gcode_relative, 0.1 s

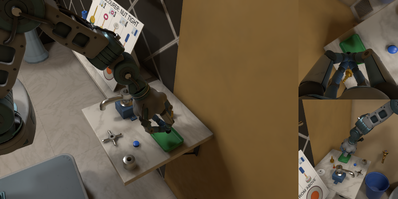R 548 -253 72, 41 -21 -89, -24 91 -33, 2, tips 0 -10 157, 13 0 155, 0 11 157, -9 0 157. Camera 245 -700 705, 34 63 -69, 88 -47 1

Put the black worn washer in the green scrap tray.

G91 G1 X0.5 Y-0.5 Z-8.4 A0.0 B0.0 C0.0 S0.0
